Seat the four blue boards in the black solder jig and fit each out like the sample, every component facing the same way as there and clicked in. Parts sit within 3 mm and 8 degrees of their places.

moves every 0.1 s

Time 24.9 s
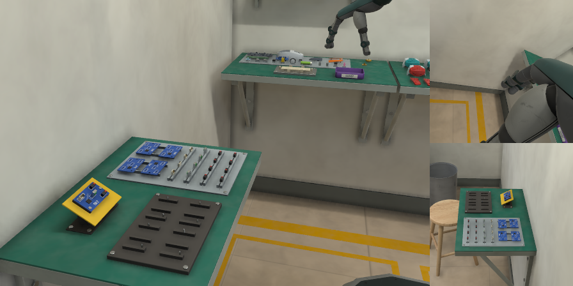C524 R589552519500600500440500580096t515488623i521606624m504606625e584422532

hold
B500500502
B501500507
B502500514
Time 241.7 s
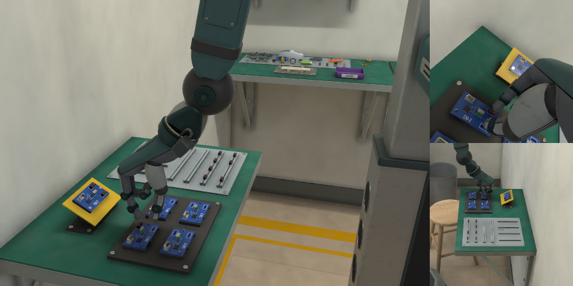C524 R473595392503599487406507532005t515533624i516561626m506543574e526458389

R500487500500499499500
R501491500504493495500
R501497500508484491500
R502501499513471485500
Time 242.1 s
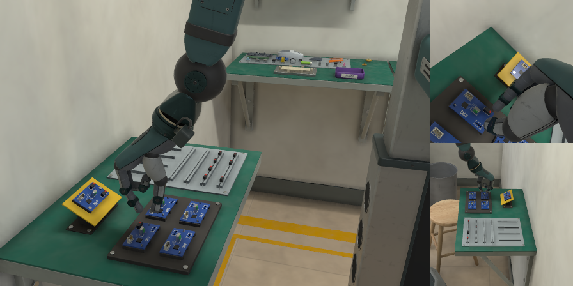C524 R473592393510599493403512522005t515533624i516561626m506543574e527455388

R503502500516460481500
R505502500516454479500
R506502500513452479500
R506502500510451479500
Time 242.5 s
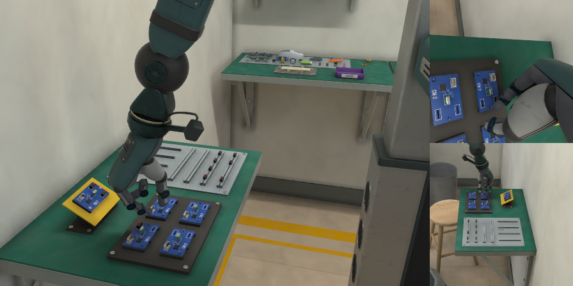C524 R476593394532589533419543461005t515533624i516561626m506543574e526457386

R507503501507450480500
R509503502504449480500
R509502503500449481500
R509501503497450481500
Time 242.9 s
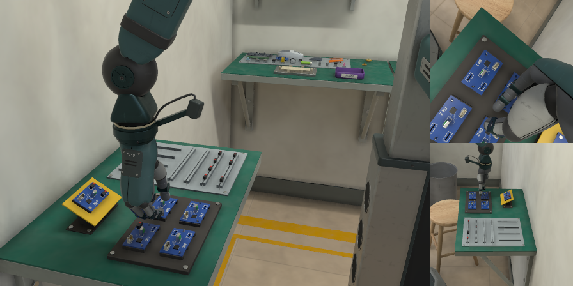C524 R479594396523580556470560426005t515533624i516561626m506543574e523462384

R509501504494451481500
R509501505490452481500
R509501506487454482500
R509501506484456483500
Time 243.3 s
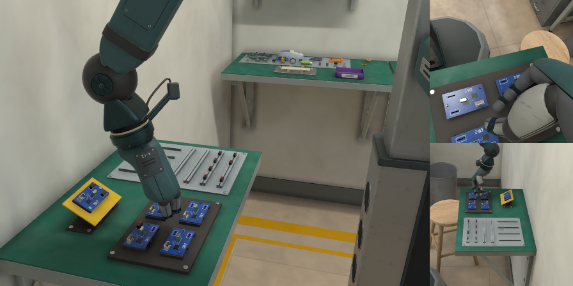C524 R482594398503585553548545425005t515533624i516561626m506543574e520469385

R508500506481457483500
R508500507477459483500
R506500507475462484500
R505501505478471488500
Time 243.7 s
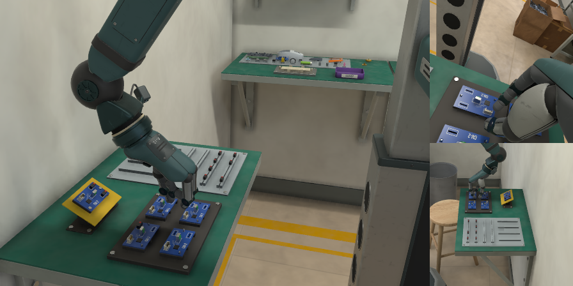C524 R485595400502597523590508456005t515533624i516561626m506543574e518477388

R503501503484481492500
R502500501491490496500
hold
hold
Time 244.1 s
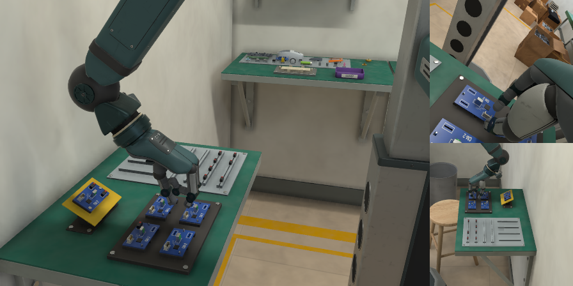C524 R486595401505599512595499468005t515533624i516561626m506543574e517481390

hold
hold
B499500500
B493500500
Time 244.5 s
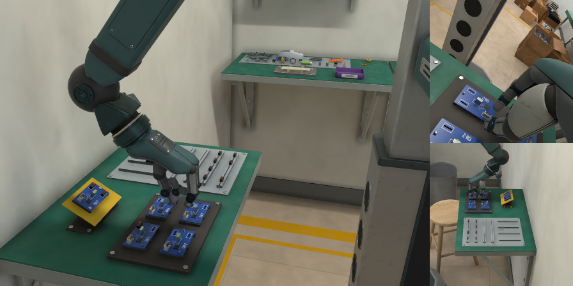C524 R486595401505599512595499468005t515533624i516561626m506543574e517481390

R500500500 B480500500
B465500500
B453500500
B444500500
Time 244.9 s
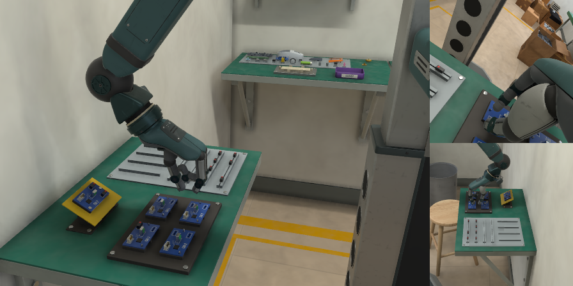C524 R490595416505599512595499468005t515533624i516561626m506543574e521481402

B439500500
B437500500
B439500500
B444500500
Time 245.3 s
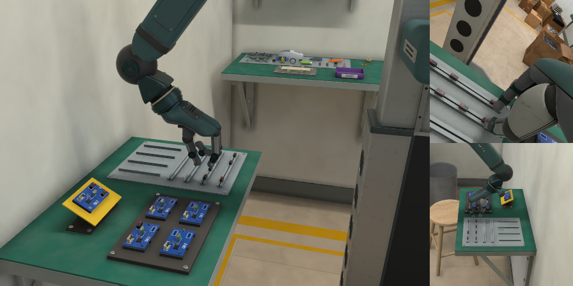C524 R496595438505599512595499468005t515533624i516561626m506543574e527481427

B453500500
B465500500
B479500500
hold
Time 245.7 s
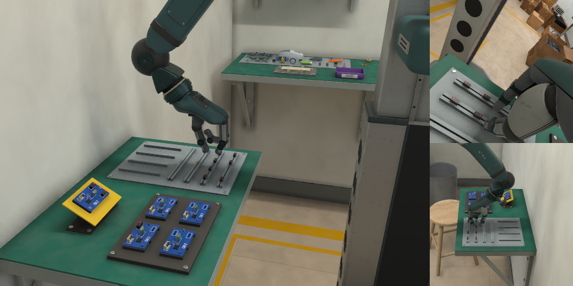C524 R500595454505599512595499468005t515533624i516561626m506543574e531481442

hold
hold
hold
hold
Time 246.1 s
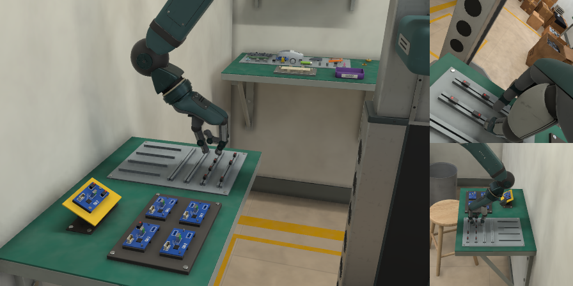C524 R500595453505599512595499468005t515533624i516561626m506543574e531481442

R505507507498500501500
R508514513497500501500
R507515511
R503512504499500500500
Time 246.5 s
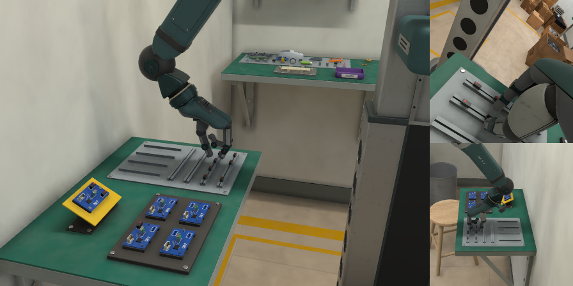C524 R502600457504599509595499467005t515533624i516561626m506543574e531483445

R500509499
R500506499
hold
hold
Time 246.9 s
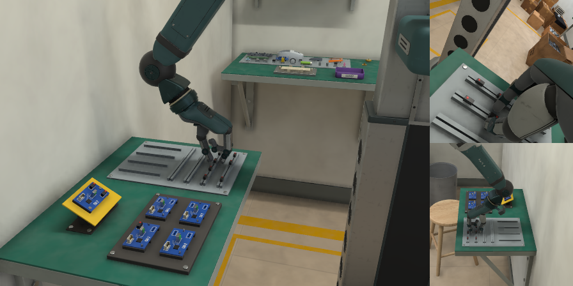C524 R502602457504599509595499468005t515533624i516561626m506543574e531485446

hold
Rt500505500i500494500
hold
Rt500505500i501493500
Rt500505500i501494499
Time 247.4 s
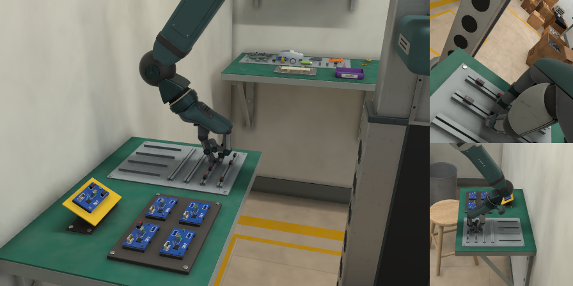C524 R502602456504599509595499468000t515537625i516555626m506543574e531485446

Rt500501499i501497499
Rt500502499i500497499m500500499
Rm500500498
hold
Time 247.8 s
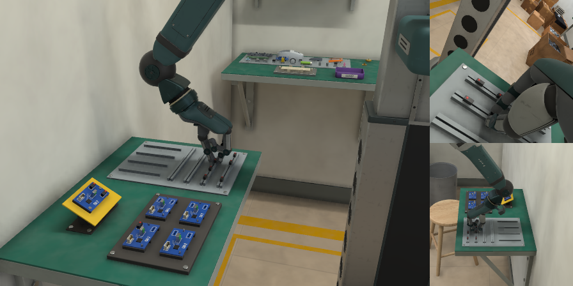C524 R502602456504599509595499468000t515536625i516554626m506543573e531485446

Rm500500498
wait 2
R500499500
R500498500
R500497500
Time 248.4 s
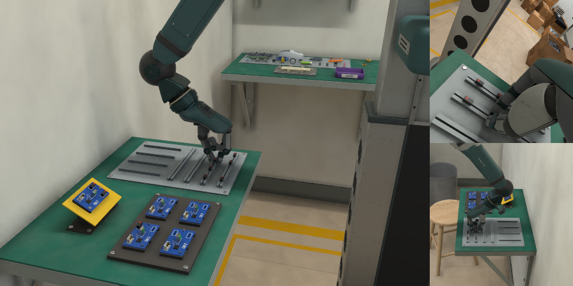C524 R502601456504599509595499468000t515536625i516554626m506543571e531485446

R500496500
R500493500
R500490500
R500487500
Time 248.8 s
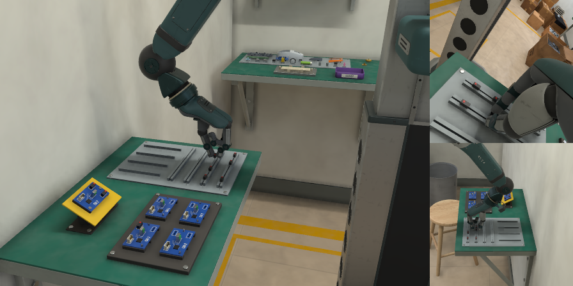C524 R502598457504599509595499468000t515536625i516554626m506543571e531482445

R500486500501501500500
R500490498506506502500
R501496496512513505500
R500500494519523509500
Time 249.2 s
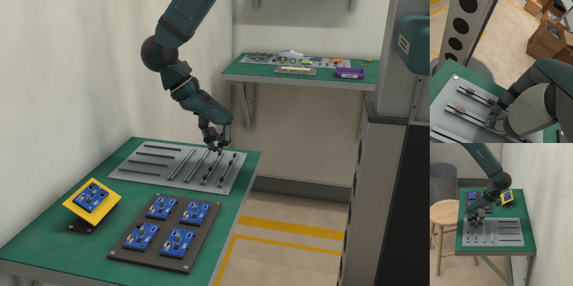C524 R502595456501598521589508456000t515536625i516554626m506543571e532476444

R500501492524533512500
R499501491525539515500
R499501492522542516500
R499501494519544516500
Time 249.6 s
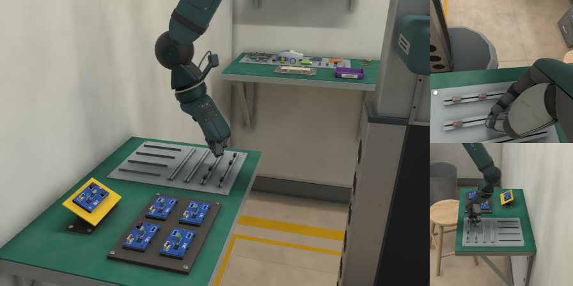C524 R502595453503585552548544424000t515536625i516554626m506543571e535468440

R498500495515546517500
R498500495512547517500
R498500496509548518500
R497500497506549518500
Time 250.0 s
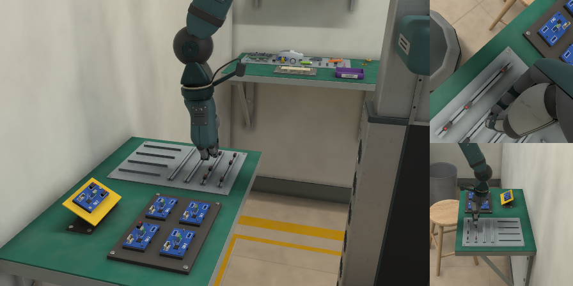C524 R502595451521579557480561423000t515536625i516554626m506543571e537461438

R497499497502550519500
R498499497499550519500
R499498497496550520500
R499499497493550520500
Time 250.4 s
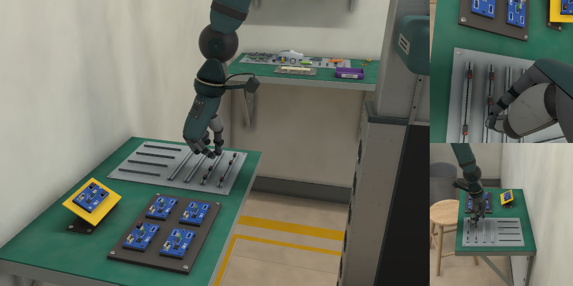C524 R501595449532587538425548454000t515536625i516554626m506543571e541455440

R500498498490550521500
R501499498487548521500
R502499498485545521500
R502500499486536518500
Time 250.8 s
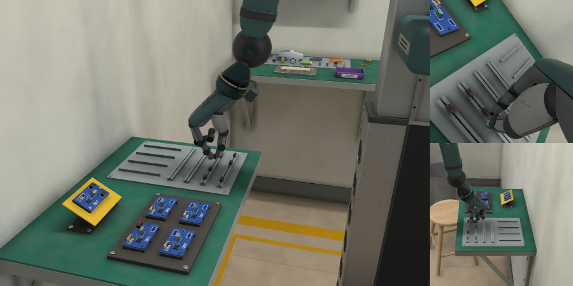C524 R501595447515599498403515517000t515536625i516554626m506543571e543453442

R501500499489525513500
R500500499494513507500
R500500500
hold
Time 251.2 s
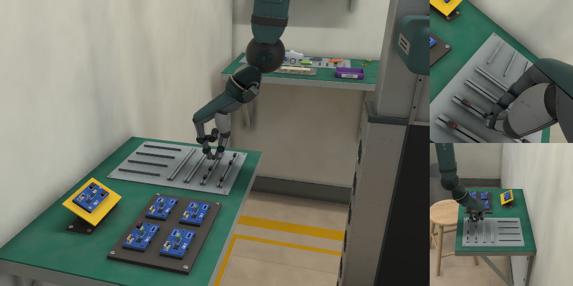C524 R501595446505599489406509532000t515536625i516554626m506543571e542454443

hold
B501500500
B507500500
B519500500
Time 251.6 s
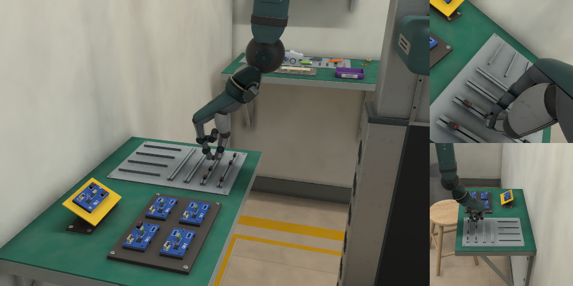C524 R500595445505599489406509532000t515536625i516554626m506543571e542454442

B533500500
B546500500
B555500500
B562500500
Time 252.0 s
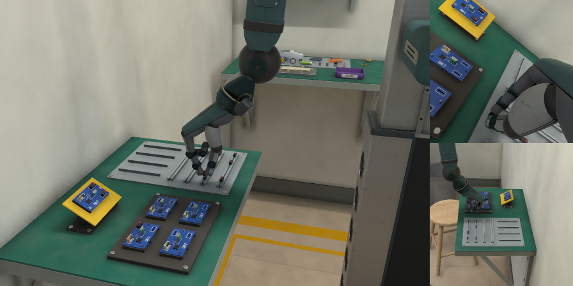C524 R495595426505599489406509532000t515536625i516554626m506543571e538454425

B564500500
B563500500
B558500501
B551500501
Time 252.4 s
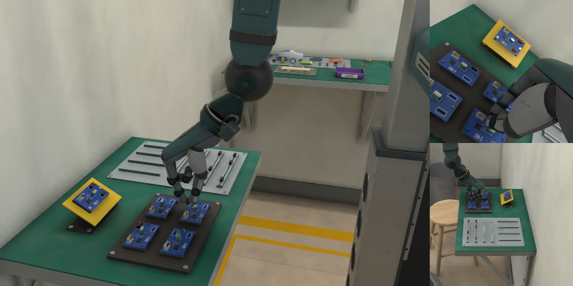C524 R489595400505599489406509532000t515536625i516554626m506543571e531454400

B541500500
B528500500
B514500500
hold
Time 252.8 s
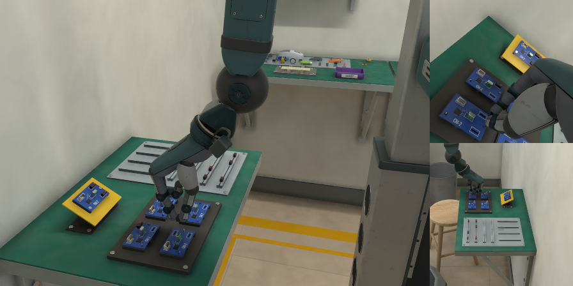C524 R486595390505599489406509532000t515536625i516554626m506543571e528454388

hold
hold
hold
hold
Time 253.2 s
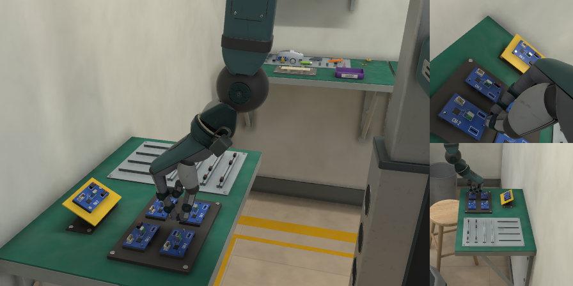C524 R486595391505599489406509532000t515536625i516554626m506543571e528454388

hold
R496506498499501500500
R493511495498503501500
R494511496
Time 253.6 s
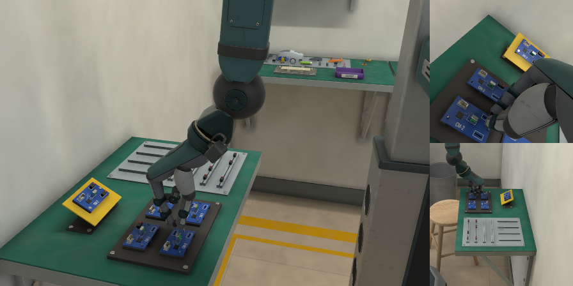C524 R485597390505599487406509533000t515536625i516554626m506543571e526456387

R497507498499501500500
R500504500
R501503500
hold
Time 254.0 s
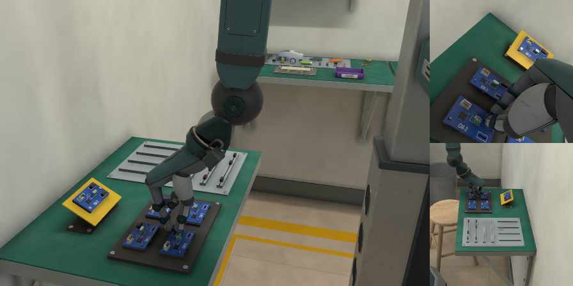C524 R484599389505599486407509534000t515536625i516554626m506543571e525458387

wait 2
R500500500
R499501500
R499502500
R500502500
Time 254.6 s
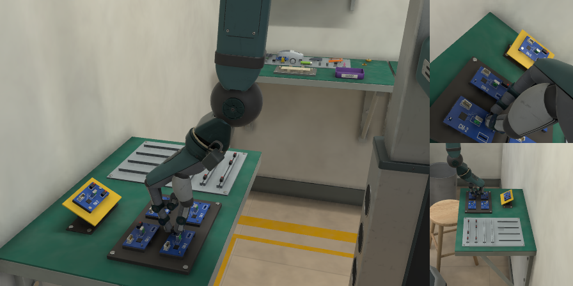C524 R484600389505599486406509534000t515536625i516554626m506543571e525459387

hold
R500501500
hold
hold
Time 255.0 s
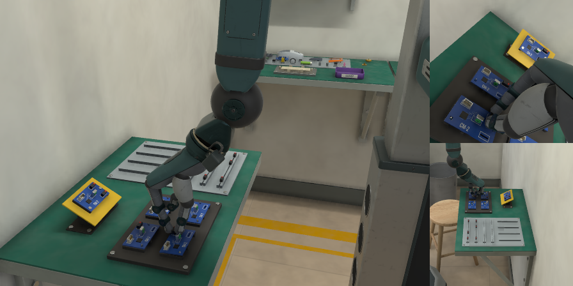C524 R484600389505599486406509534000t515536625i516554626m506543571e524459387

hold
Rt501502500i500499500
Rt500501500i500501500
Rt500498500i500502500
Rt500496500i500504500
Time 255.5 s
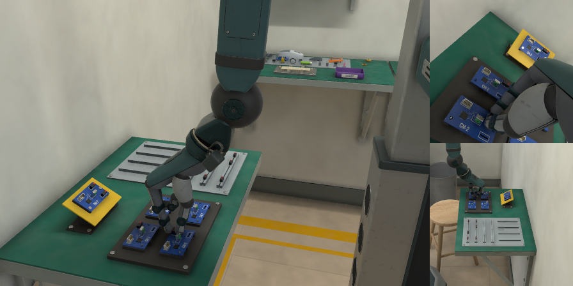C524 R484600389505599486406509534000t515535625i516555626m506543571e524459387

Rt500494500i499507500m500500501
Rt500496499m500500502
Rt500500499
Rt500502500i500501500m500500502
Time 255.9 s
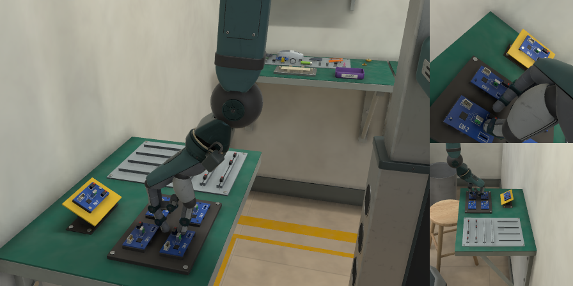C524 R484600389505599486406509534006t515531624i515561626m506543574e524459387

Rt500502500
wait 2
R501500500
hold
R502499499
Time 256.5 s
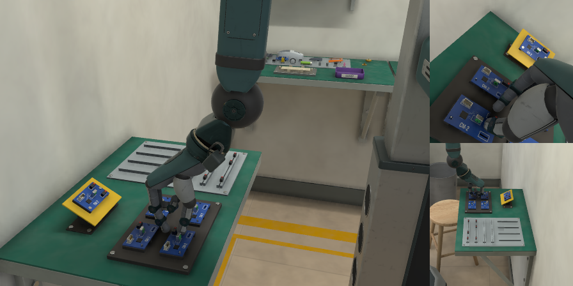C524 R484600389505599486406509534005t515532624i516561626m506543574e524459387

R502497499
R502495500
R501494500500500501500
R502494499501499501500
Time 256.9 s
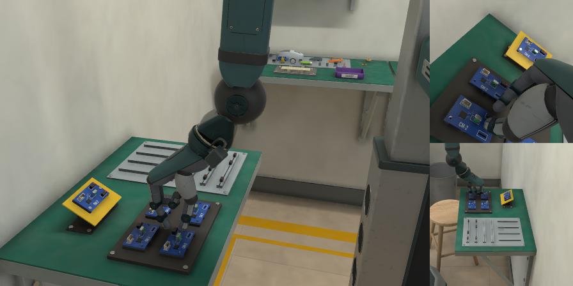C524 R485598389504599487406508534005t515532624i516561626m506543574e525458387

R505495498501498501500
R509498496
R509499496
hold
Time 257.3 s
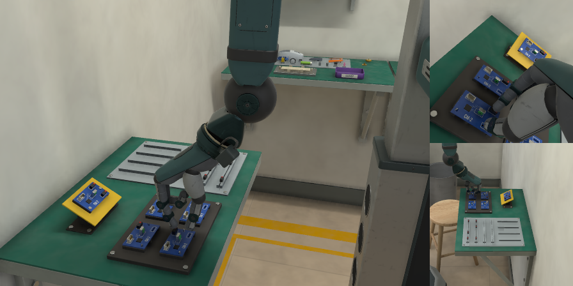C524 R488597388503599487406507533005t515532624i516561626m506543574e526456387

hold
hold
R500504500
R500507500
R500508500
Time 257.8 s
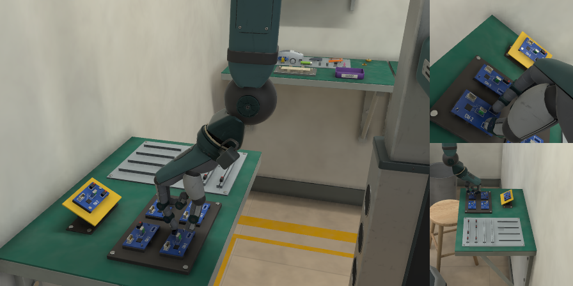C524 R488598388503599487406507533004t515532624i516560626m506543574e526457387

R501509500
R502511500i499503500
R503513499
Ri499506501
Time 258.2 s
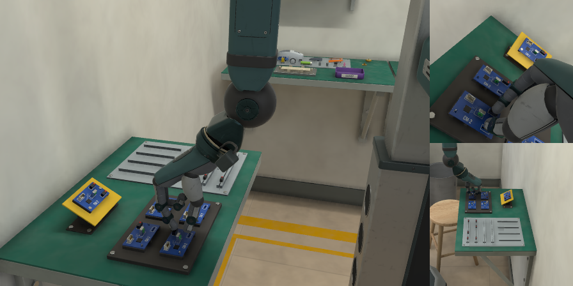C524 R487599389501599488406505533002t515533624i516556623m506543574e525458387

R504511497i498508503
Ri498509503
R504511497500499498500i498511504
Ri498512504
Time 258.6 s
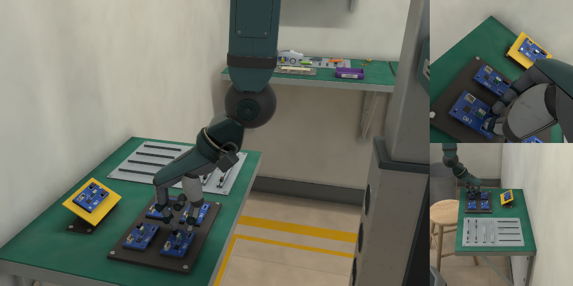C524 R487599388501599488406505532002t515533624i516556623m506544574e525458387

Ri498513504
R503511497i497514504
R503506498i497514504
R503500498i497515504
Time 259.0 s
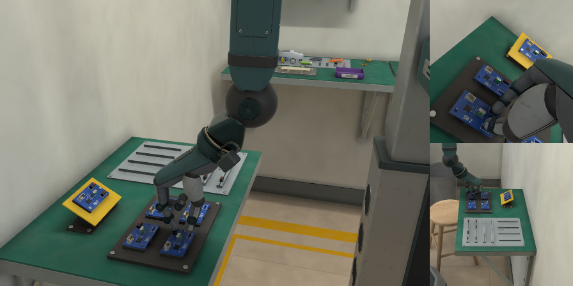C524 R487599388502599488405505532003t515533624i516558625m506544574e525458387

R501495499i497514503
R500491500499501499500i498512502
R500486500i501496499
R501485501500500500500i501491498
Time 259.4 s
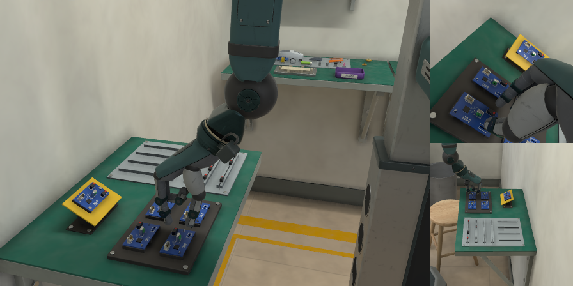C524 R488595388503599487406507533009t515533624i514570628m506544574e527454386

R502491510502500500500i501491498
R503499522504500501500
R504503536507500502500
R506505545509500502500
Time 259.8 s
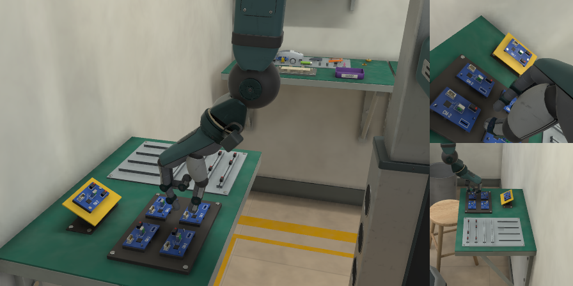C524 R489593397501600493406504533005t515532624i515561626m506543574e529453391

R506505543508500501500
R505504534507500501500
R503502520
R502501508502500500500
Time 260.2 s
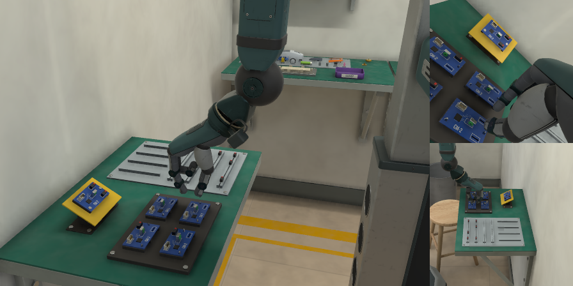C524 R491595411500600502406499533005t515532624i515561626m506543574e530455399

hold
hold
B497500500
B486500500
